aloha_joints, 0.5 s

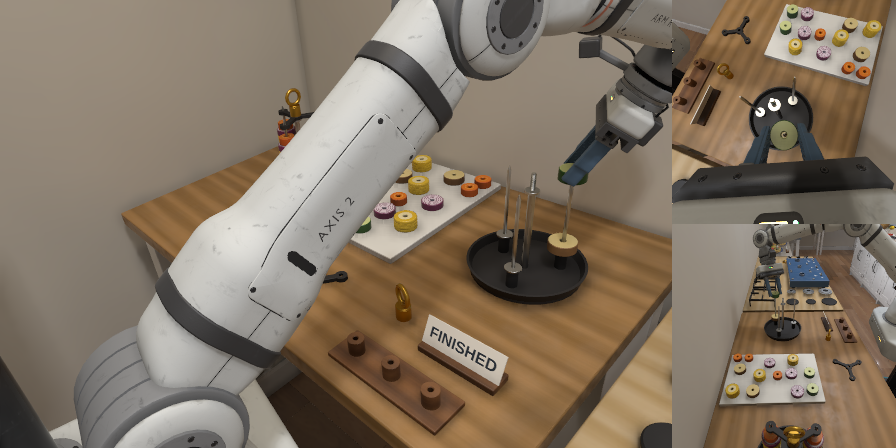R joints 0 47 61 24 91 51, 675 89 1042, -30 41 -86, 82 58 -1, 37. Torso joints 500. Base. Camera 72 -319 1393, 39 76 -52, 85 -52 -11
[0.003, 0.818, 1.073, 0.418, 1.581, 0.888, 0.34, 0.500, 0.000, 0.000, 0.000]

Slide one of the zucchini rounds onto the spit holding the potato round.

[0.003, 0.889, 1.159, 0.422, 1.436, 0.823, 0.31, 0.500, 0.000, 0.000, 0.000]
